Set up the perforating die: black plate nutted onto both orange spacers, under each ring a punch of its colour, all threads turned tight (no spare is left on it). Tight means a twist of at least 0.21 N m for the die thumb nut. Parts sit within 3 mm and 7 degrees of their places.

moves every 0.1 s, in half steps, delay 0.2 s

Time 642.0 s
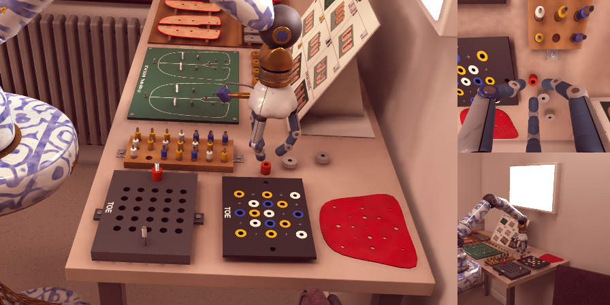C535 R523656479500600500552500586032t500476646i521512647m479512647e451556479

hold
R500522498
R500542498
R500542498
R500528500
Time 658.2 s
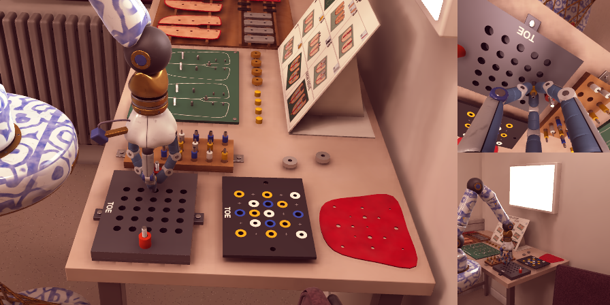C535 R470658455500600500504500600007t500489647i510505647m490506646e419532466

R504498501
R502502500t500508496i489495494m511494493
R500506500
R500510500
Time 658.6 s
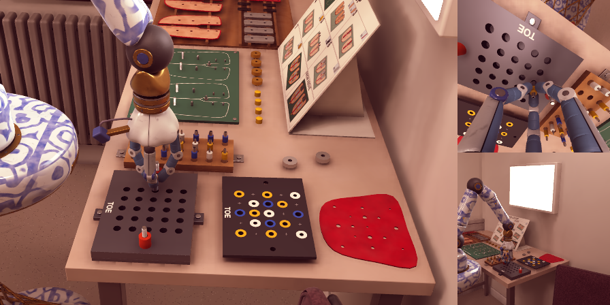C535 R471657455500600500504500600007t500489647i510505647m490506646e419532466

R500512500
R500512500
R498510500
R498510500
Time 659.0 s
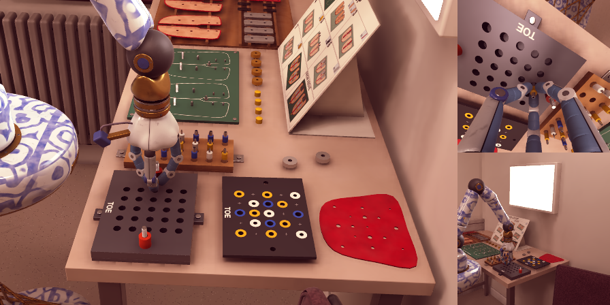C535 R471660455500600500504500600007t500489647i510506647m490506646e420533466

hold
hold
hold
Rt500504498i494497497m506497497
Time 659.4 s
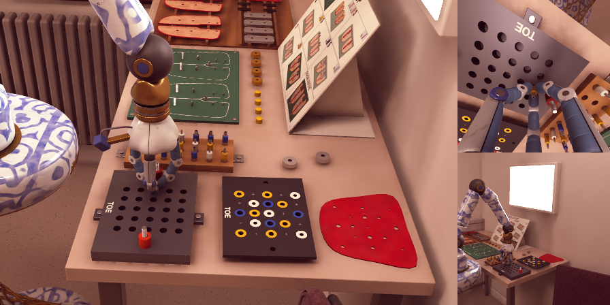C535 R471661455500600500504500600007t500489646i510506647m490506646e422534466

Rt500501500i499500500m501500500
Rt500499500i501500500m499500500
Rt500498500i501501500m499501500
Rt500498499i502501499m498501499
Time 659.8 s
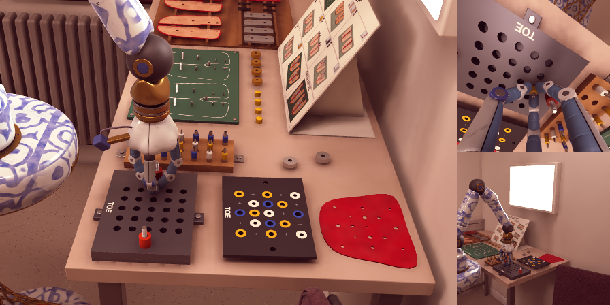C535 R471661455500600500504500600009t500488647i510506647m489507647e422534466

Rt500497499i502501499m498501499
Rt500498500
Rt500498500i502501500m499500500
R500486500m500500501
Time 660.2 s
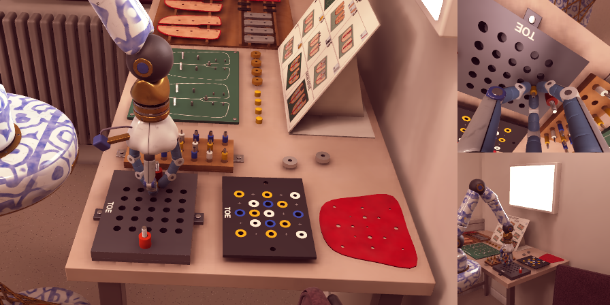C535 R471661455500600500504500600013t500485646i512507646m487508646e422534466

R500460500m500500501
R500448516500492500500
R502456544500480500500
R505472570500470500500
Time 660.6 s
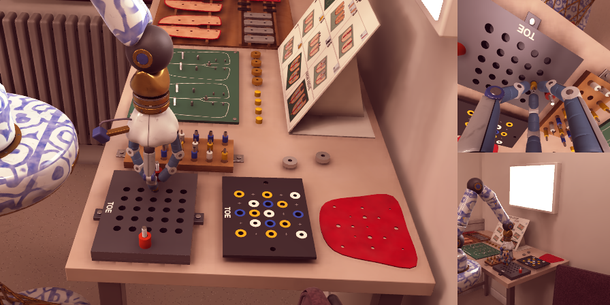C535 R471656456500600500504500600016t500484646i514508646m486508647e419532466

R507486586500464500500
R506494594502462500500
R504500594502462500500
R503506586502464500500
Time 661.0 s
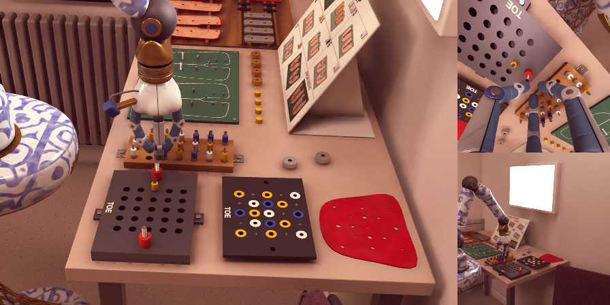C535 R472651471500600499481501598016t500484646i514508646m486508647e414530470

R504514574500466500500
R502526550500476500500
R503538522502488500500
R501540504e531514508
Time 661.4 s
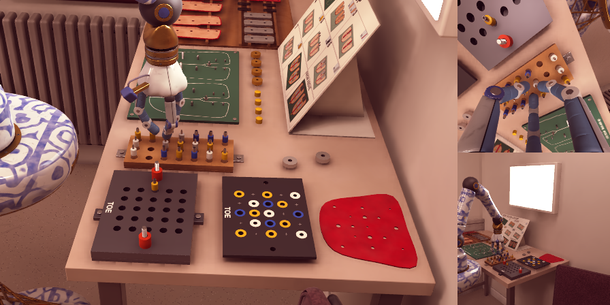C535 R473653489500600499456501590016t500484646i514508646m486508647e416531474

R500532498
R500520498
R500512498
R500506500
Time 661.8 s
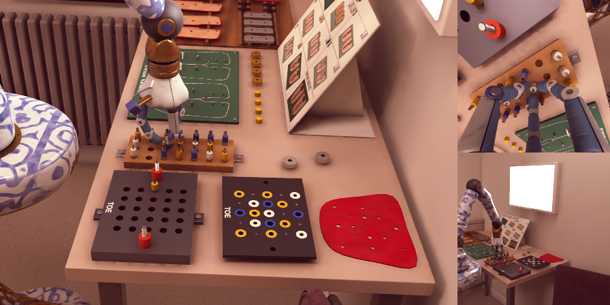C535 R473660490500600500454500589016t500484646i514508646m486508647e423534476

hold
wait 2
R500502498t500504500i496498500m504498500
hold
Rt500504500i496498500m505498500
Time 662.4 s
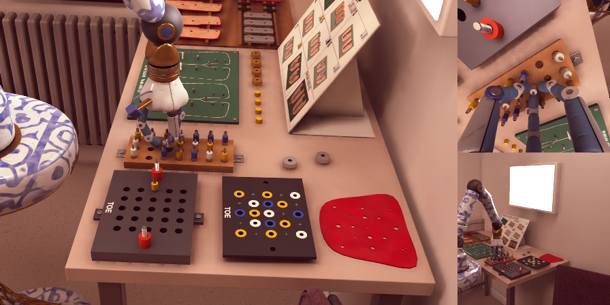C535 R473661490500600500454500589016t500484646i514508646m486508647e424535476

Rt500504500i496497500m505497500
R500498500t500502499i497498498m504498498
R500492500t500505497i493496495m507495495
R500464500t500508495i489494492m511493492
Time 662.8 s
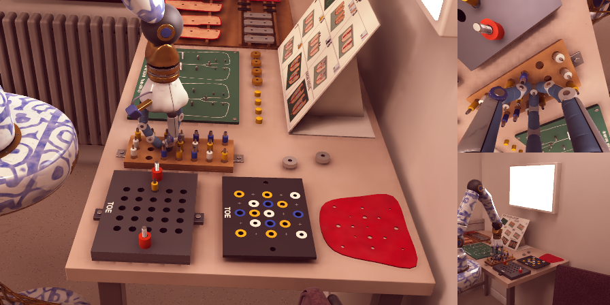C535 R473662490500600500454500589009t500488647i511506647m489506648e424535476

R501436496500504500500i489494494
R508440469500514500500i490495495m510494494
R519462441500526502500
R528480420500534502500
